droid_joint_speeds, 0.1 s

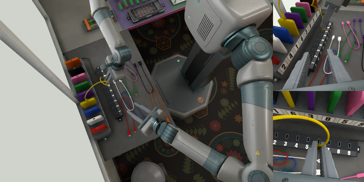R joints 74 23 -98 113 46 -84 96, 590 -41 108, 42 0 -91, -1 -100 -1, 8. L joints 93 64 -126 123 90 -7 -20, 530 178 187, 34 -75 -57, -91 -41 0, 43. Torso joints 802. Base. Camera 609 388 1226, -12 -27 -96, -91 42 0

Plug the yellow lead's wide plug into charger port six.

[-0.03, -0.03, 0.01, -0.15, -0.01, 0.08, -0.09, 1.00, 0.00, 0.00, 0.00, 0.00, 0.02, 0.00, -0.03, 0.67, 0.000, 0.000, 0.000, 0.00]
